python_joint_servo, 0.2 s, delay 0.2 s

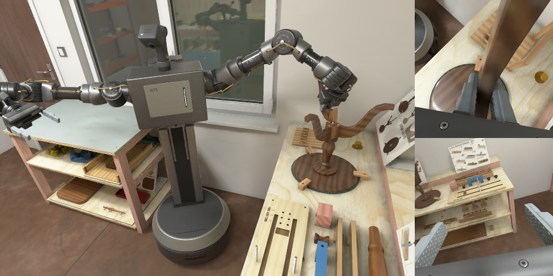R joints 50 100 -27 107 -36 50 -91, 446 -441 484, 50 80 -34, 84 -55 -3, 110. L joints -38 138 -24 73 -73 55 74, 285 714 315, -49 0 -87, 0 100 0, 18. Torso joints 710. Base. Camera 1354 78 907, -85 6 -53, 12 99 -9
right.servo_j([0.864, 1.743, -0.468, 1.875, -0.622, 0.871, -1.593])
right.gripper.move(0.110)
left.servo_j([-0.666, 2.411, -0.417, 1.266, -1.278, 0.967, 1.298])
left.gripper.move(0.018)
torso.move(0.710)
base.move(0.000, 0.000, 0.000)

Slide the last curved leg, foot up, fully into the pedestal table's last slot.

right.servo_j([0.864, 1.743, -0.470, 1.874, -0.621, 0.872, -1.594])
left.servo_j([-0.677, 2.402, -0.401, 1.267, -1.271, 0.955, 1.313])
left.gripper.move(0.000)
